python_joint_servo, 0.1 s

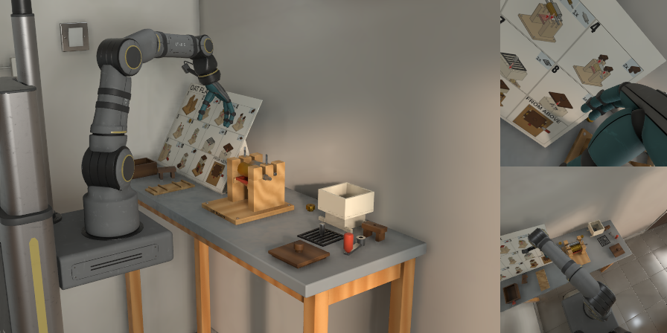R joints -40 10 -17 88 -8 67 32, 455 168 216, -31 2 -95, 94 -12 -31, 74, tips 13 -4 105, 18 82 105, 3 83 105. Torso joints 460. Base. Camera -492 -1412 610, 54 79 -28, 83 -56 -1
arm.servo_j([-0.700, 0.171, -0.302, 1.533, -0.140, 1.174, 0.558])
arm.gripper.move(0.074)
arm.move_thumb(0.013, -0.004, 0.105)
arm.move_index(0.018, 0.082, 0.105)
arm.move_middle(0.003, 0.083, 0.105)
torso.move(0.460)
base.move(0.000, 0.000, 0.000)

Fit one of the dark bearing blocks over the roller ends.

arm.servo_j([-0.804, 0.165, -0.258, 1.561, -0.251, 1.140, 0.776])
arm.move_index(0.018, 0.083, 0.105)
